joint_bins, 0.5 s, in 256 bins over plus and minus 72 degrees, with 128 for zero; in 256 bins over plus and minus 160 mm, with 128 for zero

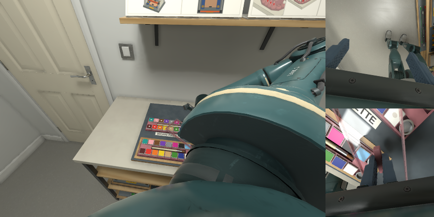R joints 53 111 -96 128 -107 49 29, 191 -457 77, 1 1 -100, -11 -99 -1, 11. L joints -5 120 15 118 121 -83 32, 347 350 357, 0 0 -100, 0 -100 0, 110. Torso joints 494. Base. Head -52 41. Camera 81 -66 590, 47 -59 -66, -78 -62 0

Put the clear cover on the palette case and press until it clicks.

128 98 141 136 116 150 115 0 128 128 128 128 128 128 128 255 128 128 128 128 128 128
